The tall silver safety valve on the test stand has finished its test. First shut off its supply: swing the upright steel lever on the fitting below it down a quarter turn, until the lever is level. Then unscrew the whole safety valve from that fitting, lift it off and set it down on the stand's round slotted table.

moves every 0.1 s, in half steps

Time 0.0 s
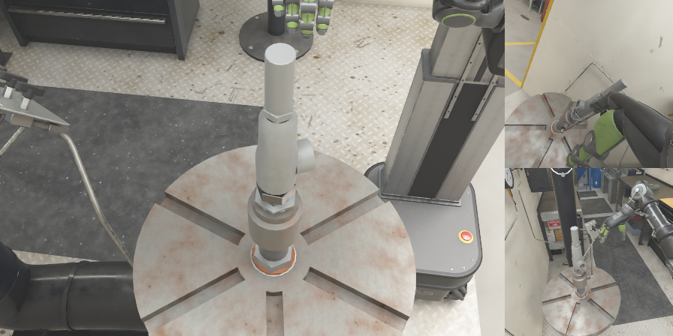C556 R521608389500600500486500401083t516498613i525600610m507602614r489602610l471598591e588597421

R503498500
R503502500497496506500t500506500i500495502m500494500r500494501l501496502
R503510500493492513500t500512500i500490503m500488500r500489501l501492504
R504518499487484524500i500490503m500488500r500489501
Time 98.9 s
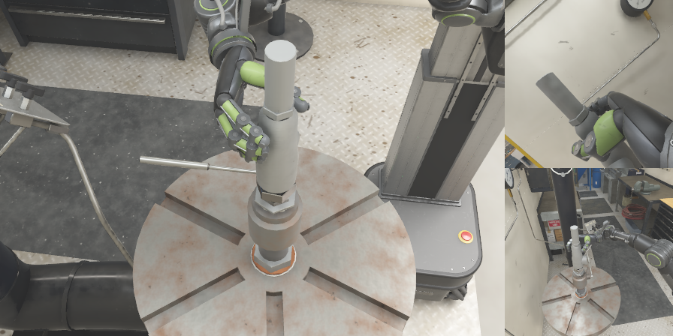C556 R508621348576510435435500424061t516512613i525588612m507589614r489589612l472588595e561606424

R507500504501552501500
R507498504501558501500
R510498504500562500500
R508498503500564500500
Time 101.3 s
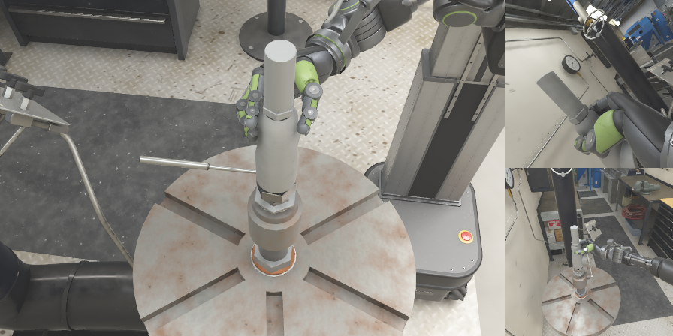C556 R507621349496510401400500504046t516520613i525583614m507582614r489584612l471588595e604598420

Rt501507499i500497500m500498500l501494502
Rt501514497i500493500m500496500l501489503
Rt501518496i500492500m500495500
R504498501500496500500r500499500
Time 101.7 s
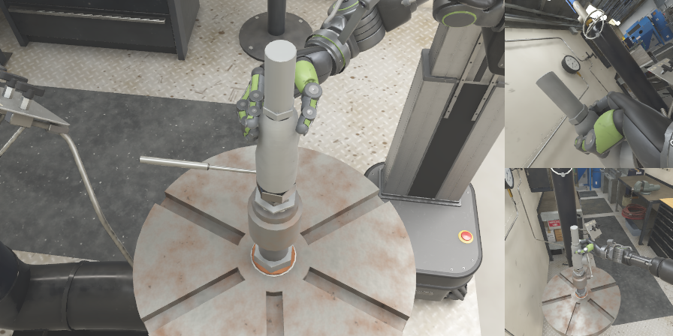C556 R507621349496510401400500504043t516521613i525581614m507579614r489584612l472580598e604598420

R504498501500488500500t501518496i499491500m499496499l500501500
R503498500500476500500e459488515
R501496499500462500500
R500496500500452500500t502518496i500492500e419492517
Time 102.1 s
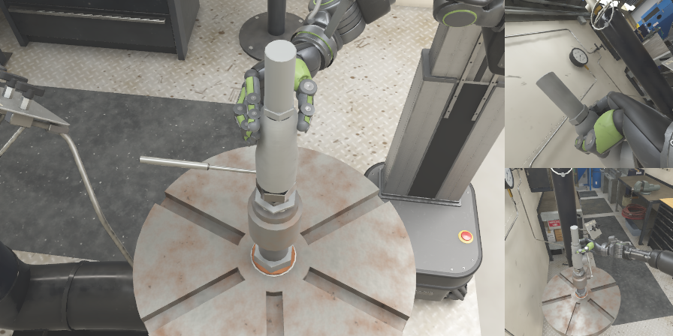C556 R507621348514510402401500486042t516521613i524580614m506579614r489583612l472581598e597596423

R499496499499442501500e409504502
R499498499500436503500
R500498497500432503500
R499498496500434500500
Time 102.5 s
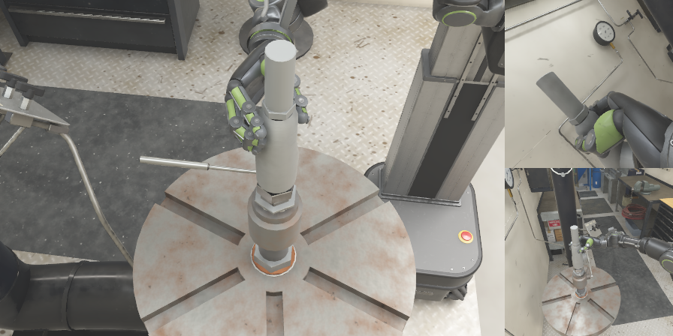C556 R507621348554510416416500446042t516521613i524580614m506579614r489583612l472581598e578598424

R499498496500434500500
R499498496500436500500
R499498496499444501500
R500498497499454501500
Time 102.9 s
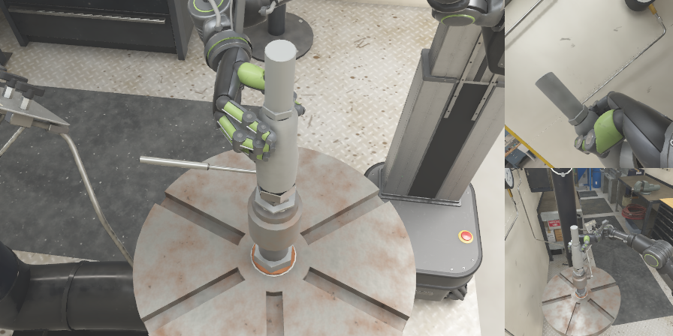C556 R508621348583510445445501417042t516521613i525579614m506579614r489583612l472581598e557610423

R501498499499466501500
R501498499499478501500
R501496499499490501500
hold
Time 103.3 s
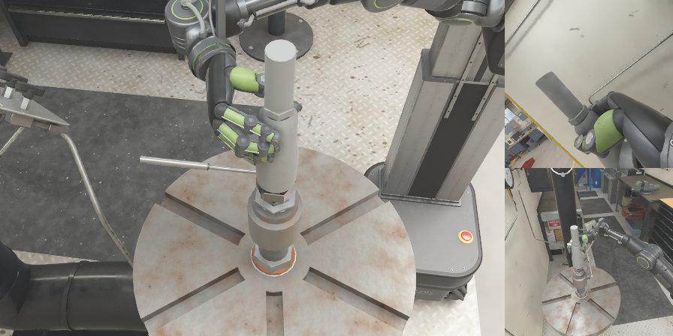C556 R508621349590511457457500410042t516521613i525579614m506579614r489583612l472581598e549620422

hold
R501498501t501516497i500494500m500498500l500499500
Rt500507499i500498500m500499500
R501496501t500499500i500501500m500501500l500501500
Rt500499500r500501500l500502500
Rt500499500i500502500m500502500r500503500l500503499
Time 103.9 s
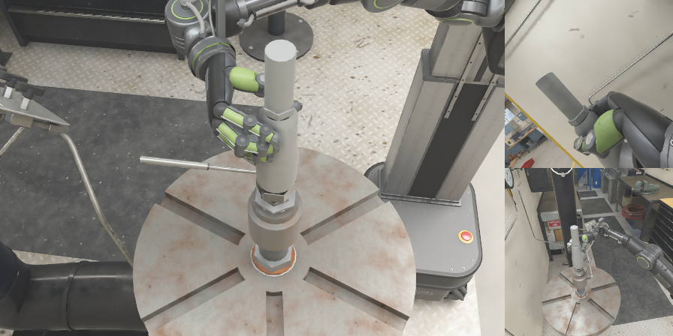C556 R507621348589510456456500410045t516518614i525580614m506580614r489583612l472582598e549621422

Rt500499500i500503500m500503500r500504500l500503499
Rt500496500i500505500m500505500r500505500l500505499
Rt501492499i500507499m500508500r500507500l499506498
Rt500494499l499506498
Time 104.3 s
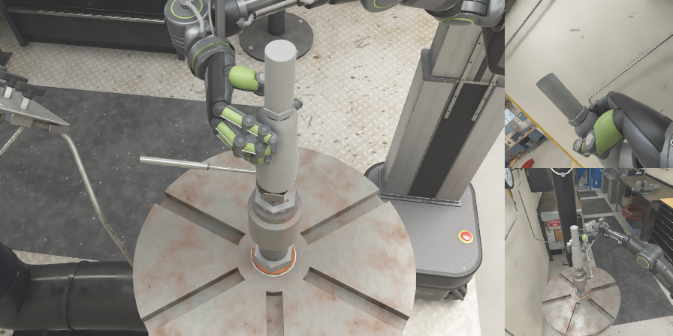C556 R507621349589510456456500410053t516515614i525584613m506585614r489589612l472585596e549621422

Rr500502500
Rt500499500r500498500
hold
hold
R504498501500506500500
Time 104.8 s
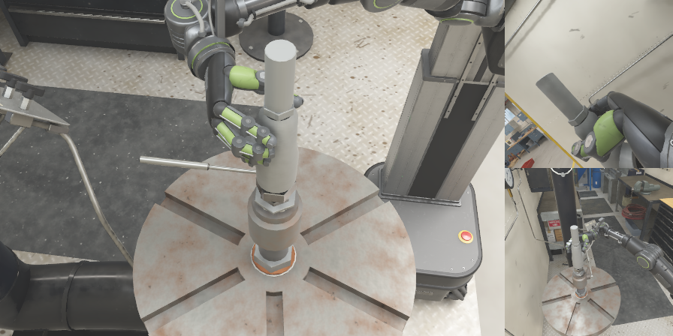C556 R507621349589510456456500410060t516511613i525586613m506589614r489590612l472589595e549621422

R504500501500516500500
R507498501500526500500
R507498504500534500500
R508496506500542500500e566432516
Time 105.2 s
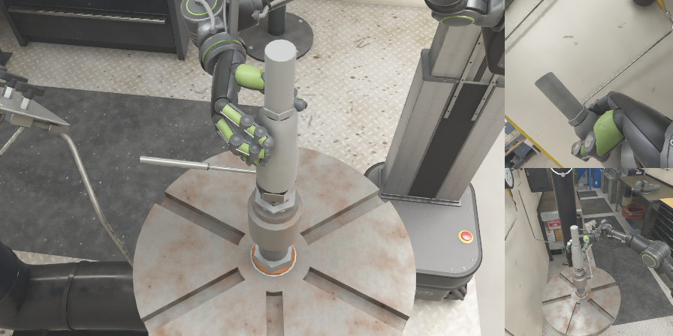C556 R508621348582510443443500418060t516511613i525587613m506589614r489589612l472589595e556611423

R506496506500550500500
R507498504501558501500
R507500504503566500500e610448498
R511500503503570500500e625466479
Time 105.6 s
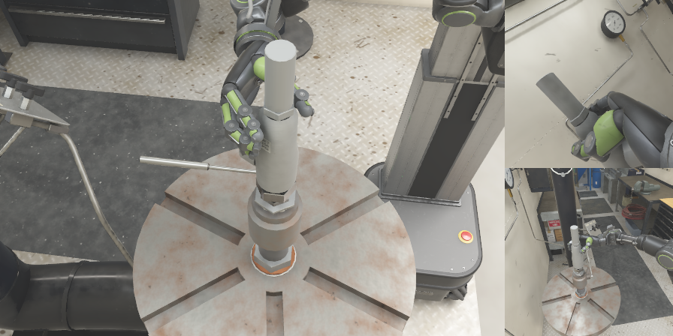C556 R507621348555510417416500445060t516511613i525587613m506589614r489589612l472589595e574598425

R511500503500572500500e629482472
R510500502500566500500
R508502500500560500500
R506502500501548499500
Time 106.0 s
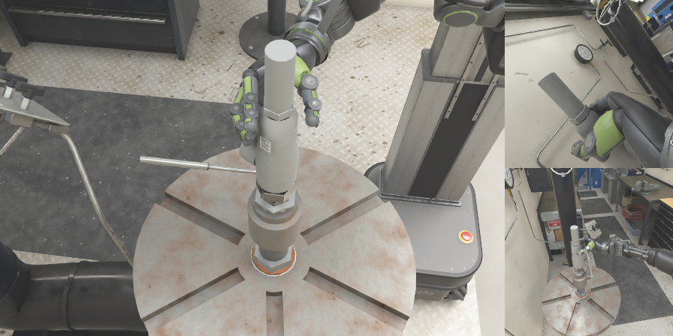C556 R508620349513510401401499487060t516511613i525587613m506589614r489589612l472589595e597596421

R504502499501534499500e551510492
R506500497500518500500
hold
R503498500500502500500
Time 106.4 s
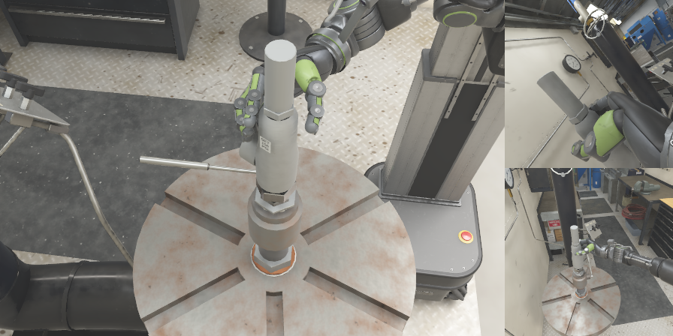C556 R508621349496511401400500504060t516511613i525587613m506589614r489589612l472589595e605598419

hold
hold
R504498499t500505500i500495500m500495500r500498499l500499501
Rt500506500r500497499l500498501
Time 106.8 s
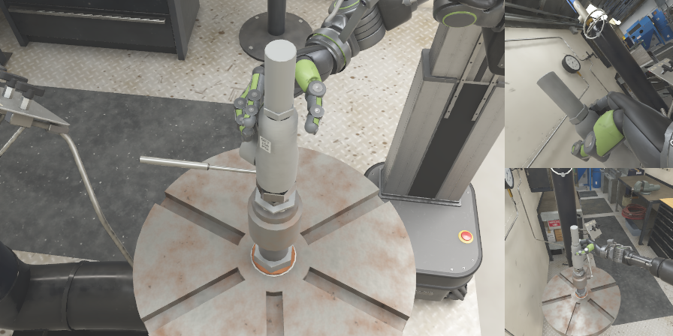C556 R508621349496511401400500504059t516512613i524585613m506588614r489589612l472589595e605598419

Ri500494500m500495500r500497500l500497501
Rt500505500i500501500m500495500r500494500l500495502
Rt500504500m500495500r500494500
Rt500504500m500495500l500498501
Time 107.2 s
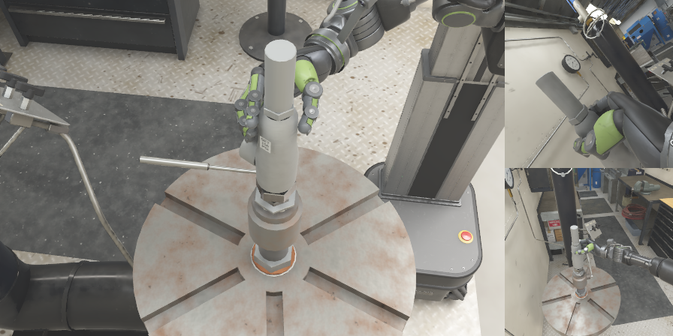C556 R507621349496511401400500504048t516517613i525581614m506582614r489584611l472585597e605598419

Rt500503500m500499500r500499500l500497501
Rt500504500m500501500l500496501
Rt500501500i500499500m501500500l500495501
Rt500507499i500496500m500497500l500499500
Rt501513497i500492500m500494499r500497500l500501500
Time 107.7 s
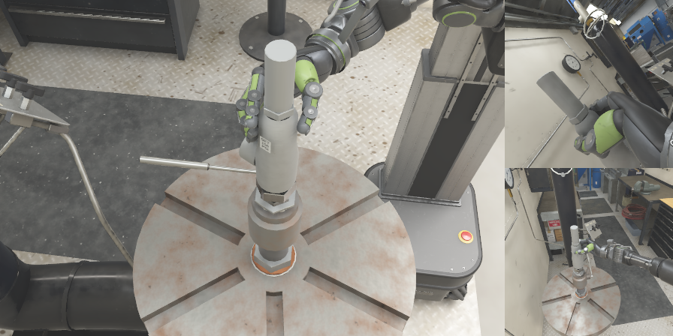C556 R507621349496511401400500504044t516521613i524581614m507581614r489583611l472581598e605598419

Rt501517496i500492500l500502500
R503498500500496500500
R501498501500488500500m500495500
R500498500500476500500r500496500l500499500
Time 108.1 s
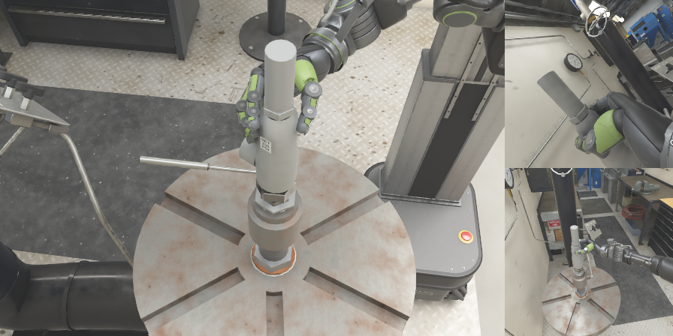C556 R508621348501511401400500499042t516522613i525580614m506581614r489583611l472582597e603597420

R500496500499464499500l500499500
R497496500497452500500l500499500e416488523
R496496499499442501500l500498500e408502506
R497496497500438500500
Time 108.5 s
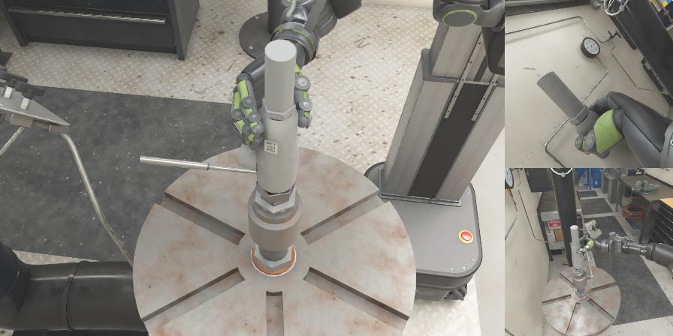C556 R507621348534511406406499466042t516521613i525579614m506579614r489582611l472580598e588595424

R497498497500434500500t502517496
R497498497500434500500
R499498496500434500500
R499498496500438500500
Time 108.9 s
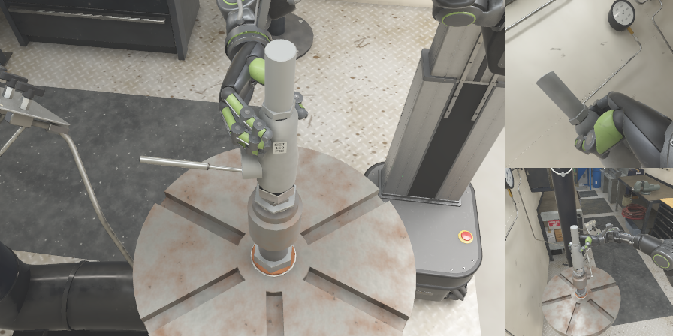C556 R508621348571511430430500429042t516521613i525578614m506579614r489582611l472580598e567602424

R499498496499444499500
R500498497500454500500l499499500
R500498497500466500500t502517496
R501498499500478500500
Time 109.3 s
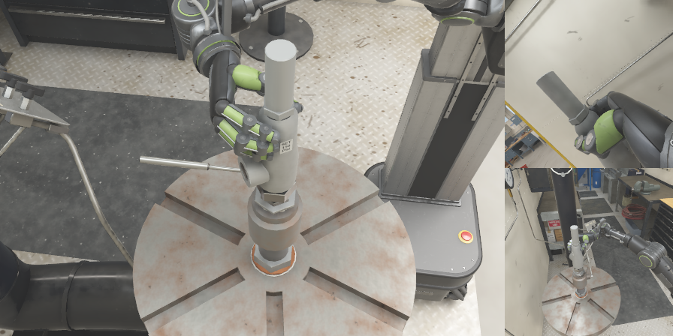C556 R508621349588511454454500411042t516521613i525578614m507579614r489582611l472579598e551616423

R500498500499490499500
Rt502518496
Rt502517496
Rt502518496
Rt502515497i500497500m500498499
Rt501506499i500499500m500499500r500499500
R501496501t500499500i500501500m500501500r500501500l500501500
